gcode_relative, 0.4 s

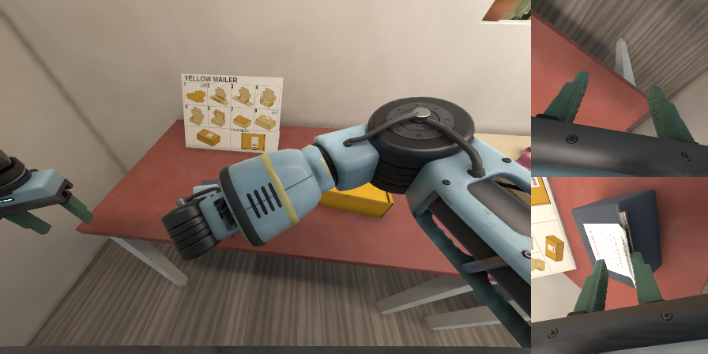R 481 128 107, 70 11 -71, -70 -10 -71, 28. L 400 429 155, -1 1 -100, -34 94 1, 68. Base. Head 0 46. Camera 207 0 494, 69 0 -72, 0 -100 0

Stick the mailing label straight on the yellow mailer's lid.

T1 G91 G1 X-0.7 Y-0.3 Z0.0 A-0.2 B0.0 C0.0 S12.1
